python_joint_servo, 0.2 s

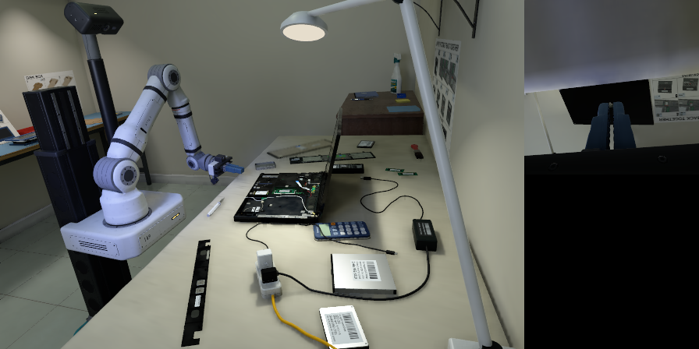R joints -83 41 129 -90 84 -6, 329 363 39, 99 -11 -10, 12 99 7, 4. Torso joints 325. Base. Camera 962 -798 505, -39 85 -35, 92 39 -9
arm.servo_j([-1.446, 0.717, 2.255, -1.565, 1.465, -0.099])
arm.gripper.move(0.004)
torso.move(0.325)
base.move(0.000, 0.000, 0.000)

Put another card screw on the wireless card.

arm.servo_j([-1.384, 0.677, 2.157, -1.360, 1.452, -0.135])
arm.gripper.move(0.007)
